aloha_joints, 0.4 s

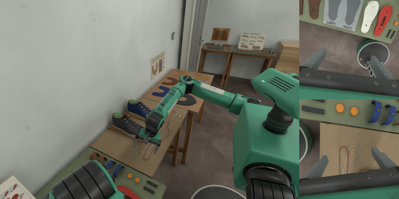R joints 99 11 -98 94 86 -73 -19, 583 89 114, 23 15 -96, 94 23 26, 110. L joints 165 70 -139 95 113 -112 19, 456 533 367, 0 0 -100, 0 -100 0, 110. Torso joints 534. Base. Camera 314 599 817, 35 -76 -54, -91 -41 -2
[2.880, 1.226, -2.428, 1.650, 1.966, -1.951, 0.324, 1.00, 1.735, 0.191, -1.709, 1.645, 1.501, -1.271, -0.339, 1.00, 0.534, 0.000, 0.000, 0.000]

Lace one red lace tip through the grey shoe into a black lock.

[2.880, 1.226, -2.428, 1.650, 1.965, -1.951, 0.324, 1.00, 1.739, 0.201, -1.707, 1.604, 1.687, -1.418, -0.250, 1.00, 0.534, 0.000, 0.000, 0.000]
